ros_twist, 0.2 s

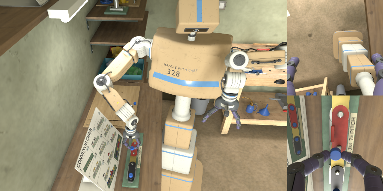R 339 -235 98, -1 0 -100, -21 98 0, 17, tips 0 -16 146, 0 18 146. L 357 201 444, 0 0 -100, 0 -100 0, 126, tips 0 75 146, 0 -74 147. Base. Camera 1121 74 1160, -75 -23 -63, -28 96 0

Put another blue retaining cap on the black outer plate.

right_twist: {linear: {x: 0.177, y: 0.061, z: -0.015}, angular: {x: 0.00, y: 0.00, z: 0.00}}
right_gripper: {position: 0.003}
right_thumb: {thumb_x: 0.000, thumb_y: 0.000, thumb_z: 0.000}
right_index: {index_x: 0.000, index_y: 0.000, index_z: 0.000}
left_twist: {linear: {x: 0.000, y: 0.002, z: 0.000}, angular: {x: 0.00, y: 0.00, z: 0.00}}
left_gripper: {position: 0.126}
left_thumb: {thumb_x: 0.000, thumb_y: 0.000, thumb_z: 0.000}
left_index: {index_x: 0.000, index_y: 0.000, index_z: 0.000}
cmd_vel: {linear: {x: 0.000, y: 0.000}, angular: {z: 0.00}}
